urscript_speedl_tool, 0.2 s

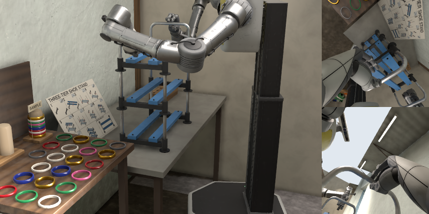R 53 250 2261, -32 1 -95, -3 -100 0, 10, tips 16 35 135, 26 61 135, 6 62 134, -12 46 60. L -105 287 1803, 36 12 93, 0 -99 12, 29, tips 15 -28 134, 26 -73 135, 7 -73 135, -11 -43 72. Base. Camera 809, 0 31 95, 100 0 0

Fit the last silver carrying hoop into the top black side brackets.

speedl(in_tool([-0.002, -0.020, 0.003, -0.01, -0.01, -0.02]), a=5) # right
rq_move(254) # right
set_thumb([0.000, 0.000, 0.000]) # right
set_index([0.000, 0.000, 0.000]) # right
set_middle([0.000, 0.000, 0.000]) # right
set_ring([0.000, 0.000, 0.000]) # right
speedl(in_tool([0.000, 0.000, 0.000, 0.00, 0.00, 0.00]), a=5) # left
rq_move(183) # left
set_thumb([0.000, 0.000, 0.000]) # left
set_index([0.000, 0.000, 0.000]) # left
set_middle([0.000, 0.000, 0.000]) # left
set_ring([0.000, 0.000, 0.000]) # left
set_base([0.000, 0.000, 0.00])
